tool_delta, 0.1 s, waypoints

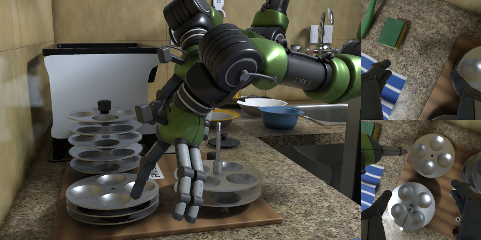R -3 171 731, -27 94 -21, -62 0 78, 120, tips 0 -69 146, 12 68 146, -12 69 147. L -32 245 558, -28 90 -34, -57 13 81, 120, tips 0 69 145, 12 -68 147, -12 -68 147. Camera 1188, 0 22 98, 100 0 0

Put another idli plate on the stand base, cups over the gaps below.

R567569568505519512502t500499500i500501500m500501500 L500501499500500499501t500500500i500500500m500500500
